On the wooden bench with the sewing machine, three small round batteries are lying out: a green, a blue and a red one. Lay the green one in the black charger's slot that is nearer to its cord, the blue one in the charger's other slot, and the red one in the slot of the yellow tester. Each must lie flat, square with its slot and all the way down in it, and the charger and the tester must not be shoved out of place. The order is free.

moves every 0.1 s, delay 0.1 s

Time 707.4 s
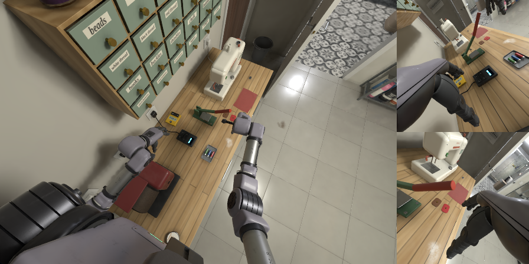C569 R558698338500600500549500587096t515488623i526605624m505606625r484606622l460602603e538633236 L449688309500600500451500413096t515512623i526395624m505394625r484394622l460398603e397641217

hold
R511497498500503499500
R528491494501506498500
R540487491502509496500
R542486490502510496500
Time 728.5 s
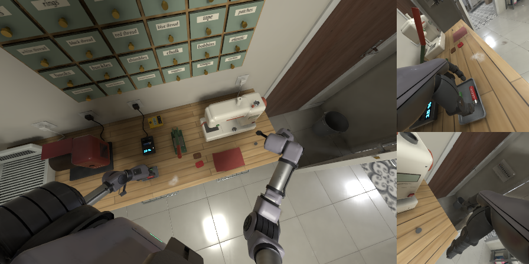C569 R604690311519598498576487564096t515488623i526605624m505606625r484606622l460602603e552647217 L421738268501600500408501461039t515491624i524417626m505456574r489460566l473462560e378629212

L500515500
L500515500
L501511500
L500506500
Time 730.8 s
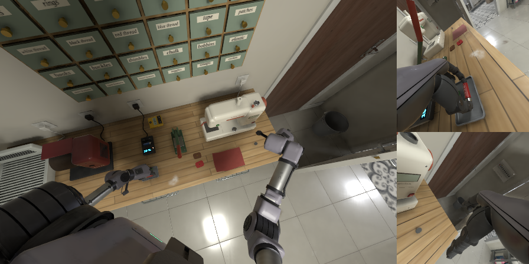C569 R604690311519598498576487564096t515488623i526605624m505606625r484606622l460602603e552647217 L422739272501600500411501455029t514485624i523426626m505456568r489460560l473462556e379630213

L502483542500480500500m500500497r500499497l500500498
L503487547500478500500
L503490549501477500500m500500497r500499498l500499498
L502492548501478500500
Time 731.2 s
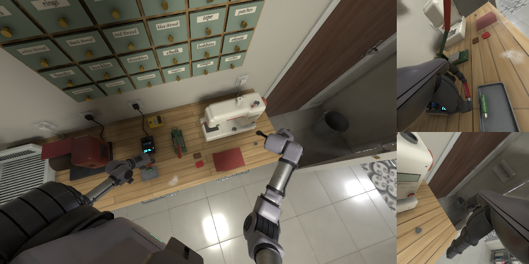C569 R604690311519598498576487564096t515488623i526605624m505606625r484606622l460602603e552647217 L423733291501600500428501430029t515485624i523426626m505456565r488459557l473462553e382634216

L502493548501477501500m500499498r500499498l500499498
L503494550501476501500
L504496550500476501500
L503497551500476501500m500500499r500499500l500499499
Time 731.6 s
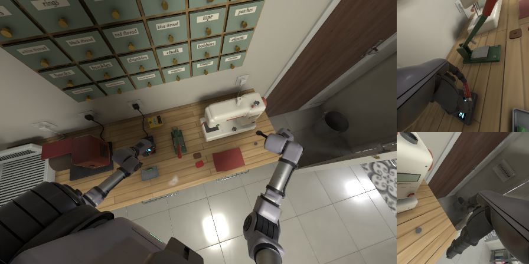C569 R604690311519598498576487564096t515488623i526605624m505606625r484606622l460602603e552647217 L424730312501600500456501410029t515485624i523426626m505455563r488458556l473461552e390642224

L502497552501475501500
L503497552501475501500
L504498553501475500500
L504499553501475500500
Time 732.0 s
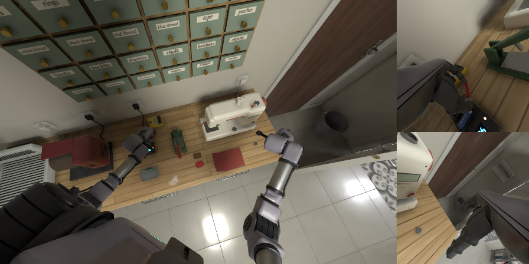C569 R604690311519598498576487564096t515488623i526605624m505606625r484606622l460602603e552647217 L425729334501600501490501400029t515485624i523426626m505455563r488457556l472460551e401649237

L503499553500474501500
L503500549500476501500
L504500546500478501500
L503501540500481501500
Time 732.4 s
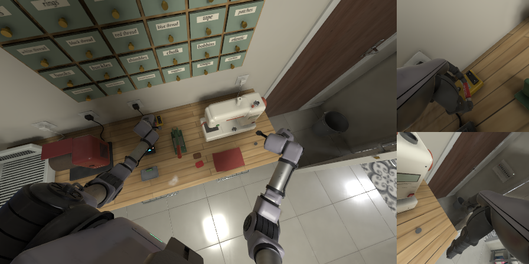C569 R604690311519598498576487564096t515488623i526605624m505606625r484606622l460602603e552647217 L426729355501600501525501403029t515485624i523426626m505455563r488457556l472460551e416652255

L503502534500484501500
L502503524500488501500
L502502515500492501500
L501502508500496501500
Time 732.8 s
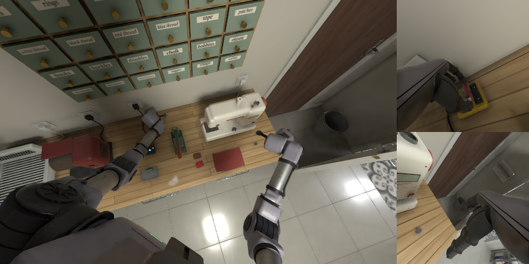C569 R604690311519598498576487564096t515488623i526605624m505606625r484606622l460602603e552647217 L426729366500600501543501410029t515485624i523426626m505455563r488457556l472460551e426650268

L500502504500498500500
L500501503500499500500
hold
hold
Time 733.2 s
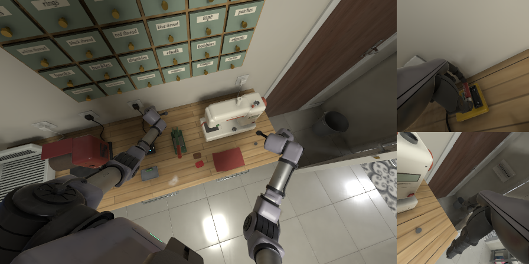C569 R604690311519598498576487564096t515488623i526605624m505606625r484606622l460602603e552647217 L426730368500600501545501411029t515485624i523426626m505455563r488457556l472460551e428649271

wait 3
L500503500
L500506501
L501510501500499500500
L501514501
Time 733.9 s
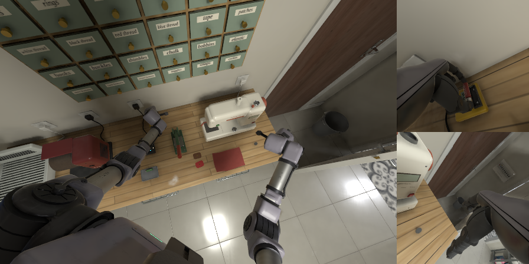C569 R604690311519598498576487564096t515488623i526605624m505606625r484606622l460602603e552647217 L427732368500600501545501411029t515485624i523426626m505455563r488457556l472460551e429649272

L500515501
L499514501
L500510500
L500507499
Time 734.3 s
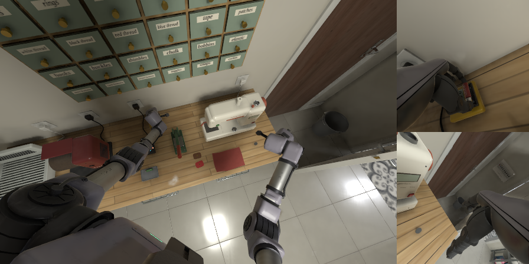C569 R604690311519598498576487564096t515488623i526605624m505606625r484606622l460602603e552647217 L426738368499600501545501411029t515485624i523426626m505455563r488457556l472460551e433647277

L500504500
hold
hold
L500501500
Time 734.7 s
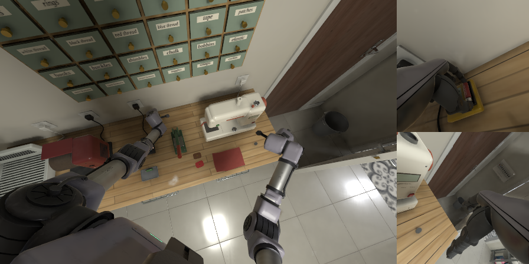C569 R604690311519598498576487564096t515488623i526605624m505606625r484606622l460602603e552647217 L427739368500600501545501411029t515485624i523426626m505455563r488457556l472460551e434646278

hold
hold
Lt500493500i499507499
Lt500498500i500502500
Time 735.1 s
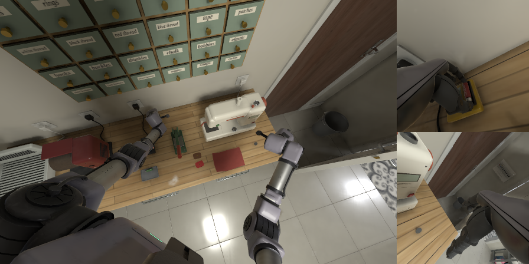C569 R604690311519598498576487564096t515488623i526605624m505606625r484606622l460602603e552647217 L427739368500600501545501411029t515485624i523426626m505455563r488457556l472460551e434646278

L500499500t500501500i500499500
hold
Li500499500
Lt500501500i500499500
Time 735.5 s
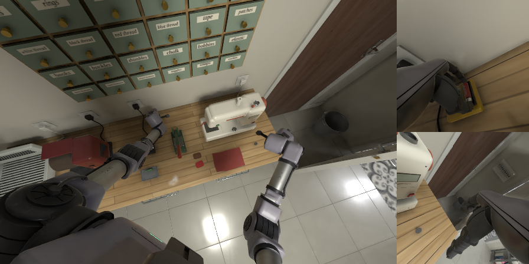C569 R604690311519598498576487564096t515488623i526605624m505606625r484606622l460602603e552647217 L427739368500600501545501411032t514487624i523424626m505455563r488457556l472460551e434646278

Lt500503500i500497500
Lt501506500i501492500m500501503r500501503l500501502
Lm500501507r500501505l500501504
Lt500502500i500496500m500502507r500501505l500501504
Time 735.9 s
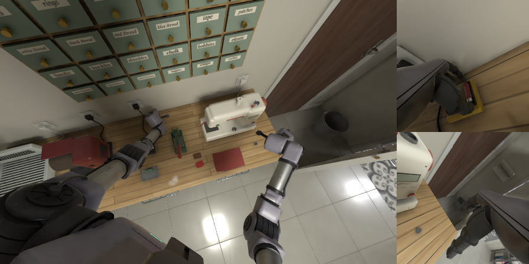C569 R604690311519598498576487564096t515488623i526605624m505606625r484606622l460602603e552647217 L427739368500600501545501411039t515491624i524418626m505456566r488458558l473461553e434646278

Lt500499500m500500506r500501505l500501505
Lm500500505r500501505l500501504
L500499500r500501504l500501504
L500494500m500500503r500501503
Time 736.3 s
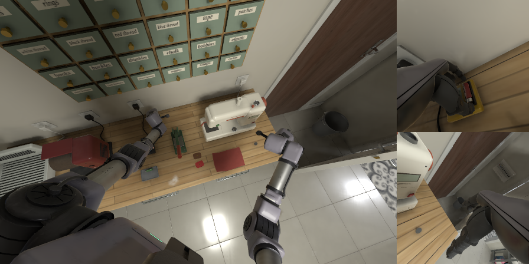C569 R604690311519598498576487564096t515488623i526605624m505606625r484606622l460602603e552647217 L427739368500600501545501411038t515490624i524417626m505457573r489459565l473462558e434646278

L499489497500502500500
L498488487500507500500
L497490475500513500500
L495492463500519500500
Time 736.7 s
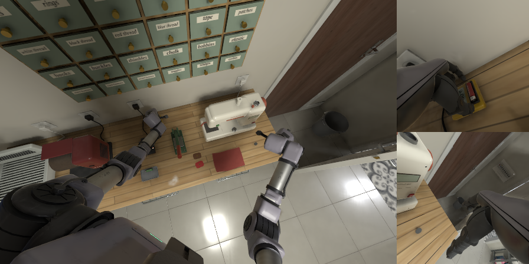C569 R604690311519598498576487564096t515488623i526605624m505606625r484606622l460602603e552647217 L426734363500600501536501407038t515490624i524417626m505457574r489460566l473463559e426651266

L495493456500523500500
L495495452500525500500
L495497453500525499500
L495498454500525499500
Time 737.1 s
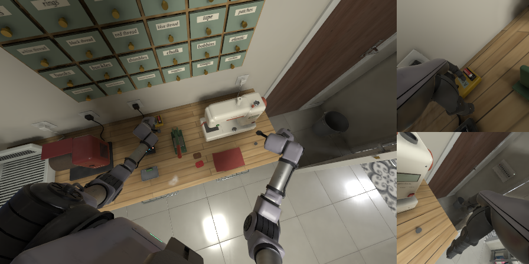C569 R604690311519598498576487564096t515488623i526605624m505606625r484606622l460602603e552647217 L424732343500600502502502400038t515490624i524417626m505457574r489460566l473463559e409651245

L494498453500525500500
L494499452499525500500
L495500454499524499500
L495500455499524499500
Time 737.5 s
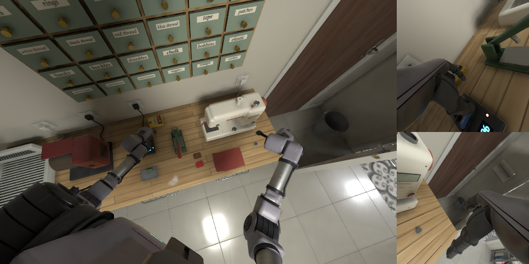C569 R604690311519598498576487564096t515488623i526605624m505606625r484606622l460602603e552647217 L422731323500600501466501406038t515490624i524417626m505457574r489460566l473463559e394645231

L495501455500524499500
L495502454500524499500
L495502455499524499500
L495502457499523500500
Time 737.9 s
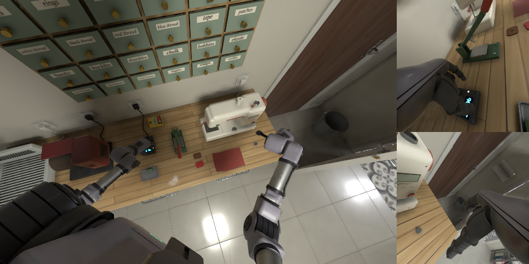C569 R604690311519598498576487564096t515488623i526605624m505606625r484606622l460602603e552647217 L421732304501600501436501424038t515490624i524417626m505457574r489460566l473463559e383636223

L495503457500523500500
L496505461499521499500
L496505465499519499500
L497505471499516499500
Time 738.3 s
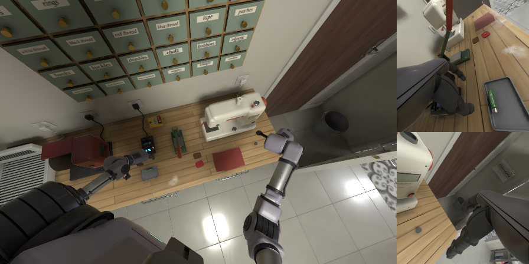C569 R604690311519598498576487564096t515488623i526605624m505606625r484606622l460602603e552647217 L419733287501600501415501447038t515490624i524417626m505457574r489460566l473463559e375629221

L497506476499512500500
L497506485499508500500
L498506491499505500500
L499504496500503500500
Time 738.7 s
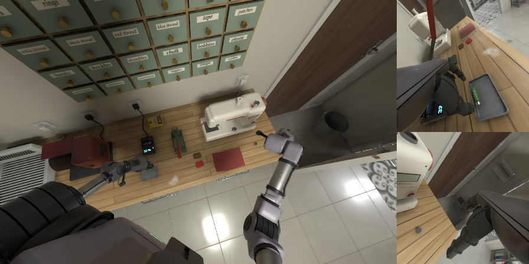C569 R604690311519598498576487564096t515488623i526605624m505606625r484606622l460602603e552647217 L418735279501600500409501459038t515490624i524417626m505457574r489460566l473463559e374628220

L500503498
hold
L499501500
hold
